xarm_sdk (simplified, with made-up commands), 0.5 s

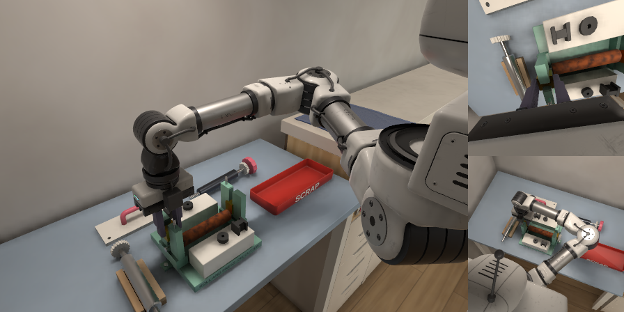R 622 159 111, 0 1 -100, -1 -100 -1, 28. Base. Camera 182 360 555, 65 -57 -50, -66 -75 0
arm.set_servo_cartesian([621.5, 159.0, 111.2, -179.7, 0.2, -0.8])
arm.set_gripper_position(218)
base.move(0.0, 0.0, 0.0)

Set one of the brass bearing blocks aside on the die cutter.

arm.set_servo_cartesian([611.8, 152.7, 189.0, -179.6, 0.1, -0.8])
arm.set_gripper_position(0)
base.move(-0.2, 0.0, 0.0)
